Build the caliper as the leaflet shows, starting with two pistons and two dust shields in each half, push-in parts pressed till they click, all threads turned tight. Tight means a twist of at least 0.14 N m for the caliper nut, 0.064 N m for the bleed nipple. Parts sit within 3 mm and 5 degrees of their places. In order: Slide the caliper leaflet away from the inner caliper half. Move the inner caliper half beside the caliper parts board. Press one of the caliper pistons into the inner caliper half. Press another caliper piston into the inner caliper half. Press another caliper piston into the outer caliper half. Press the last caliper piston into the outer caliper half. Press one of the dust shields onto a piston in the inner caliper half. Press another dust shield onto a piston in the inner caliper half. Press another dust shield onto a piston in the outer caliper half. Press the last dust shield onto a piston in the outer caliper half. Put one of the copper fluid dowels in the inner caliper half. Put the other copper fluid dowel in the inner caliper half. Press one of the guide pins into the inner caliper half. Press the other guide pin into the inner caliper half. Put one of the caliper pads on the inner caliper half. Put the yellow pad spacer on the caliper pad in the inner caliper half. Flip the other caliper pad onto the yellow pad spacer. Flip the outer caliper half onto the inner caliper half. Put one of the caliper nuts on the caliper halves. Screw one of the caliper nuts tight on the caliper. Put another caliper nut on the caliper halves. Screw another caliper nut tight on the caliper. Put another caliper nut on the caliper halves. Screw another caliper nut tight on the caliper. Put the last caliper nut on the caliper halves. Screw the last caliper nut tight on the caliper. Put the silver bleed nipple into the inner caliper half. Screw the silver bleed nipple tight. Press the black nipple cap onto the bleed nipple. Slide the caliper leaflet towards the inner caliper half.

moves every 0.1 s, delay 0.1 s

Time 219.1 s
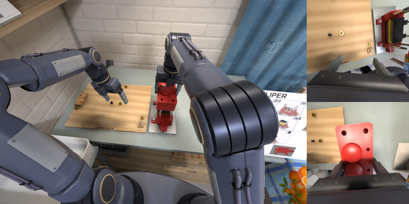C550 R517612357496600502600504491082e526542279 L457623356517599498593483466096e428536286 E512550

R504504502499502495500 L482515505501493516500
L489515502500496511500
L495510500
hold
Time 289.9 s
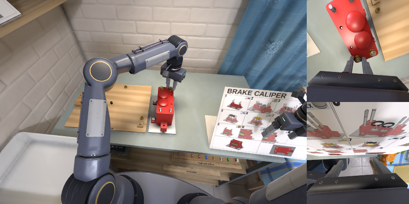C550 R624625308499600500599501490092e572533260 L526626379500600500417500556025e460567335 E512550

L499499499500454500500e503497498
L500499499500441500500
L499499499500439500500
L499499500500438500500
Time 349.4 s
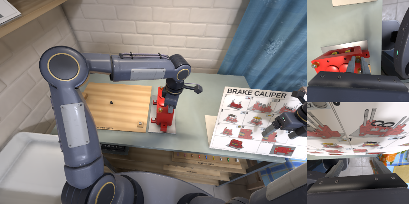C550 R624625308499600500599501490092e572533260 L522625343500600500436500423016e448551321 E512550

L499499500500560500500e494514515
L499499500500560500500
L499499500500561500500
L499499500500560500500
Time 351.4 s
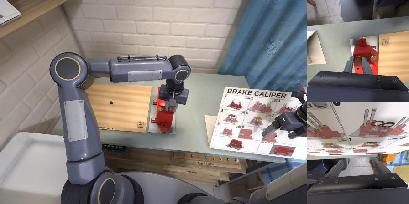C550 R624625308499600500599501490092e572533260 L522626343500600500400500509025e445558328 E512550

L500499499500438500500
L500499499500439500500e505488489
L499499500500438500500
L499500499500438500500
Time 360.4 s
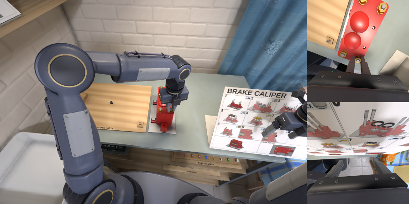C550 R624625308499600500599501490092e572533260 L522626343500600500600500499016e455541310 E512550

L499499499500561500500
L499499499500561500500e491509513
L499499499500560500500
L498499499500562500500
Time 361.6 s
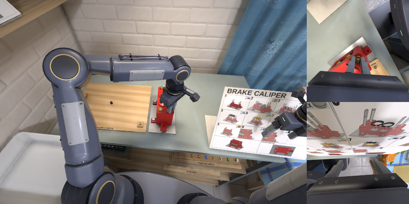C550 R624625308499600500599501490092e572533260 L522626343500600500409500459016e447554324 E512550

L499499500500560500500
L499499500500561500500
L499499500500562500500
L499499500500561500500e496518514
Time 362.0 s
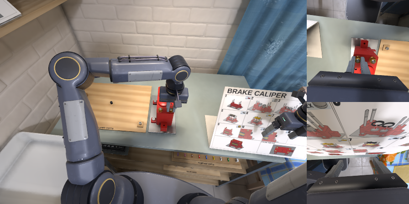C550 R624625308499600500599501490092e572533260 L522626343500600500405500532016e445560329 E512550

L499499500500562500500
L499499500500557500510
L499499500500538500509
hold
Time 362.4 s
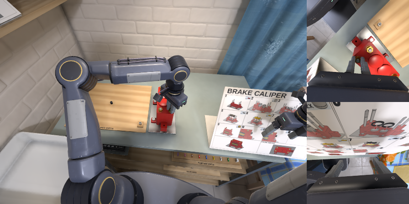C550 R624625308499600500599501490092e572533260 L522626343500600500452500588016e444566334 E512550

hold
hold
hold
L500499499500496500500
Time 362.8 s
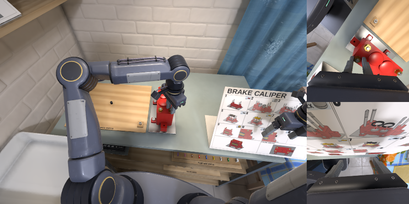C550 R624625308499600500599501490092e572533260 L522626343500600500454500589025e444566334 E512550

L500499499500476500500
L499500499500453500500e502489493
L499500499500441500500
L499500499500439500500
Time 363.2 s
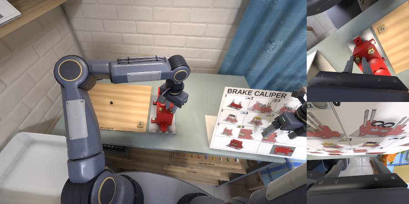C550 R624625308499600500599501490092e572533260 L522626343500600500415500553025e444562331 E512550

L500499499500438500500
L499499499500437500500e505485488
L499499499500438500500
L499499499500438500500
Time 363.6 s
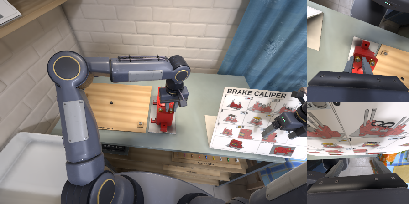C550 R624625308499600500599501490092e572533260 L522626343500600500405500469025e446555326 E512550

L500499499501438500500
L500499499501439500500e507489489
L499499499500440500500
L499499499500439500500
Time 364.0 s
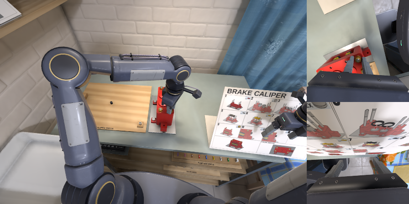C550 R624625308499600500599501490092e572533260 L522626343500600500463500407025e449550321 E512550

L499499499500439500500
L499499499500439500500
L499499499500438500500
L500499499500439500500e507493491
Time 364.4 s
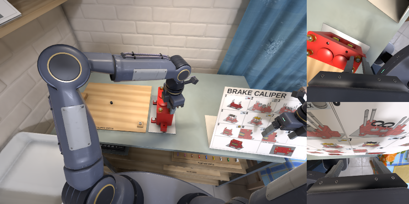C550 R624625308499600500599501490092e572533260 L522626343500600500547500412025e452545315 E512550

L499500499500438500500
L499500499500439500500
L499499499500439500500
L499499499500438500500
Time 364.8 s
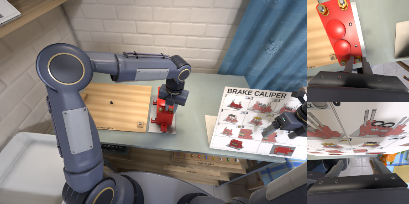C550 R624625308499600500599501490092e572533260 L522626343500600499598500480025e455542311 E512550

L499499500501439500500
L500499499501439500500e507495492
L500499499500440500500
L499500499500443500475
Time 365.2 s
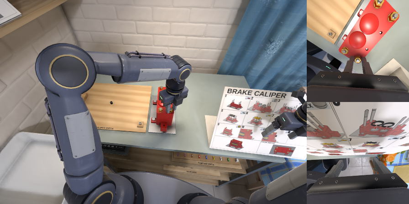C550 R624625308499600500599501490092e572533260 L522626343500600500579500561025e458540307 E512550

L499500499500462500500
L499499499
L499499500500497500500
hold
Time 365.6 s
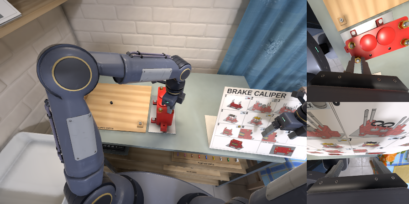C550 R624625308499600500599501490092e572533260 L522626343500600500554500584016e460539305 E512550

hold
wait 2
L499499499500525500500
L499499499500550499500
L499499499500563499500
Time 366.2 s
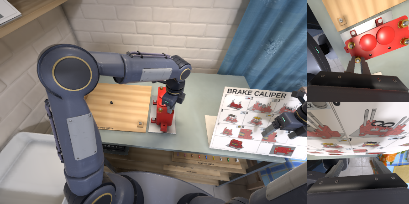C550 R624625308499600500599501490092e572533260 L522626343500600500571500570016e458540307 E512550

L499499499500563500500
L499499499500563500500
L499499499500564500500e490509514
L499499499500563500500
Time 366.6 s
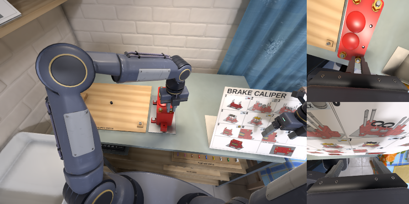C550 R624625308499600500599501490092e572533260 L522626343500600500598500478016e455542311 E512550

L499499499500563500500
L499499499500563500500
L499499499500562500500
L499499500499562500500
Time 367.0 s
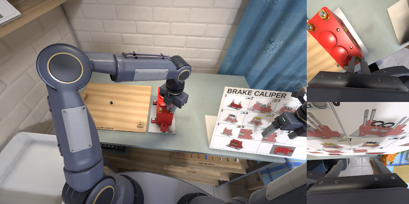C550 R624625308499600500599501490092e572533260 L522626343500600500554500416016e452546316 E512550

L499499500499563500500e492512515
L499499500500562500500
L499499500500564500500
L499499500500563500500
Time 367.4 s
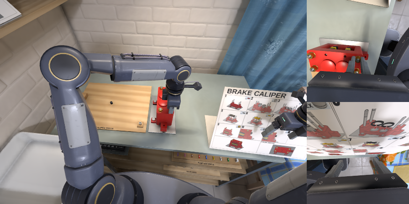C550 R624625308499600500599501490092e572533260 L522626343499600500468500405016e449550321 E512550

L499499500500562500500e492515514
L499499500500562500500
L499499500500563500500
L499499500500563500500
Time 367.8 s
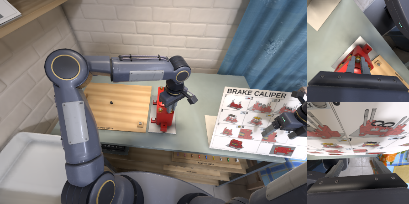C550 R624625308499600500599501490092e572533260 L522626343500600501403500477016e446556326 E512550

L499499500500558500500e495516513
L499499500500538500500
hold
L499499500500504500500
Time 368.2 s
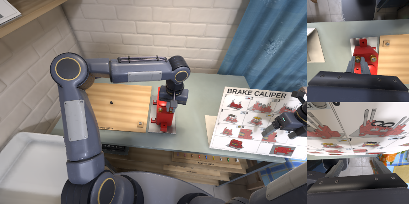C550 R624625308499600500599501490092e572533260 L522626343500600500405500530016e445560330 E512550

hold
hold
L499499500500501500510
hold
hold
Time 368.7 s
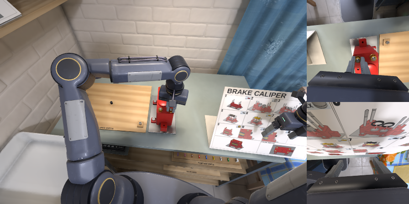C550 R624625308499600500599501490092e572533260 L522626344500600500405500531026e445560330 E512550

hold
hold
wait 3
L499500498
hold
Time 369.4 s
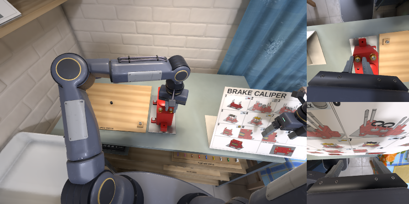C550 R624625308499600500599501490092e572533260 L522626343500600500405500532026e445560330 E512550

hold
hold
L498490499500494500503
L495482499501486499500
L488484498501476498500
